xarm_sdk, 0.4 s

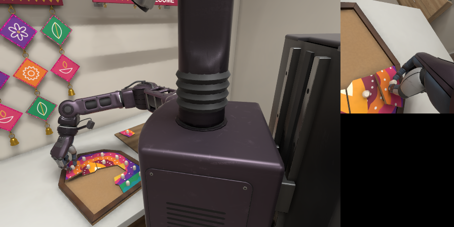R 519 -227 806, -5 -18 -98, 18 97 -19, 3, tips 13 28 104, 13 51 105, 5 37 61, -8 34 54, -18 33 49. Base. Camera 29 247 1255, 23 -88 -40, -97 -24 -3
arm.set_servo_cartesian([519.1, -226.5, 806.0, -169.0, -0.9, 169.4])
arm.set_gripper_position(31)
arm.move_thumb(12.6, 28.1, 104.4)
arm.move_index(13.1, 50.5, 105.1)
arm.move_middle(5.4, 36.7, 60.5)
arm.move_ring(-8.3, 33.7, 54.0)
arm.move_little(-18.2, 32.9, 48.6)
base.move(0.0, 0.0, 0.0)

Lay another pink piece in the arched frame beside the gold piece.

arm.set_servo_cartesian([520.0, -224.8, 797.7, -169.1, -0.9, 169.3])
arm.set_gripper_position(4)
arm.move_thumb(12.7, 30.1, 103.8)
arm.move_index(13.1, 49.0, 104.6)
arm.move_middle(5.4, 36.6, 60.3)
arm.move_ring(-8.3, 33.8, 53.9)
arm.move_little(-18.1, 32.9, 48.5)
base.move(-0.1, -0.1, 0.0)
